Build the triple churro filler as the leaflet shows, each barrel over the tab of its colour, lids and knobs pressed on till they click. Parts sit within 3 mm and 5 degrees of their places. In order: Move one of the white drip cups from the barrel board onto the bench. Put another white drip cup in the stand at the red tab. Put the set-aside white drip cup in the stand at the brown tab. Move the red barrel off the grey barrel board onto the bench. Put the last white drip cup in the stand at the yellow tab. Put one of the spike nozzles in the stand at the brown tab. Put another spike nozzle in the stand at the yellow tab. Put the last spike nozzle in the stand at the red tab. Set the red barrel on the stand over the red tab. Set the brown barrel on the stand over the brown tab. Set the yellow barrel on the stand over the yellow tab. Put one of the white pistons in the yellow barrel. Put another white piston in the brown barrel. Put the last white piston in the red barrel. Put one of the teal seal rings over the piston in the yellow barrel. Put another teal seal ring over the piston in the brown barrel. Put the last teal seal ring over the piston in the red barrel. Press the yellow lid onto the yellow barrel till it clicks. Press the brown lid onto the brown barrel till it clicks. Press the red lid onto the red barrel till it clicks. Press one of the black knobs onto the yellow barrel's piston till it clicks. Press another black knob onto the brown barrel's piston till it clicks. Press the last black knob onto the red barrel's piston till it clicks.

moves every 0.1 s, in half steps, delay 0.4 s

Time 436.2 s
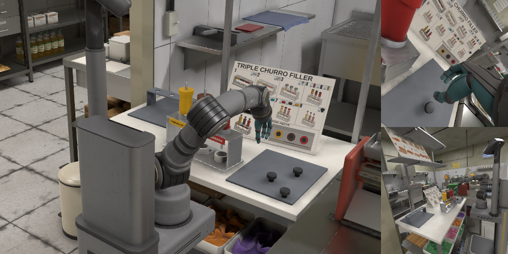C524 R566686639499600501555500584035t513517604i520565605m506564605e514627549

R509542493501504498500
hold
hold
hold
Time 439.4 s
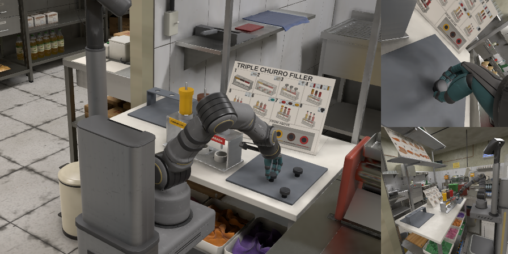C524 R574713632500600501561500579027t513520604i520559605m506559605e520627555

R502484501
R500464500
R497428503500498500500
R494398506
R486372514500496500500
R478360520499494502500e475506470
R466358528e480502480
R457360538499494502500e484498492
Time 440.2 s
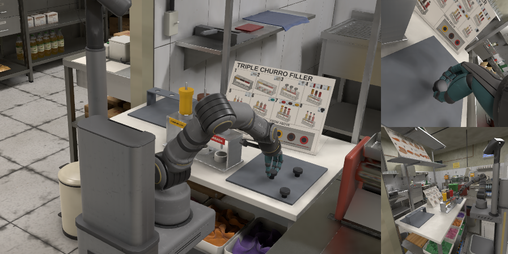C524 R574709632500600500561500579027t513520604i520559605m506559605e518627553

R447364547500494500500e485490505
R438372554500492500500e488486517
R429380562500492500500e488482528
R423388568499492502500e489478536
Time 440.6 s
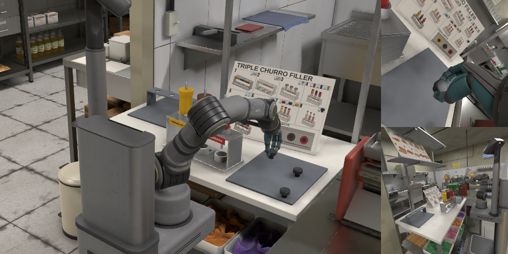C524 R572689634500600500560500580027t513520604i520559605m506559605e514627548

R416396574499492502500t499510498e488476545
R410404578e486474552
R405412583500492500500
R401420586
